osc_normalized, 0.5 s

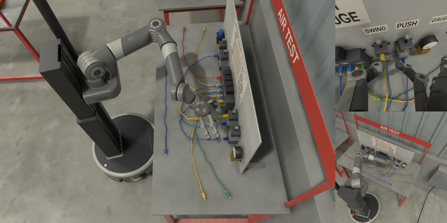R 641 -345 199, 65 -24 -72, -42 -90 -7, 21, tips 0 -23 176, 30 125 156, 0 21 178, -30 125 157. Base. Camera 343 -923 1368, 3 50 -87, 97 -21 -8

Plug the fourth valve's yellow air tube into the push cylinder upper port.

[-0.226, -0.265, 0.045, 0.310, -0.129, -0.443, 0.73, 0.000, 0.000, 0.000, 0.000, 0.000, 0.000, 0.000, 0.000, 0.000, 0.000, 0.000, 0.000, 0.000, 0.000, 0.000]
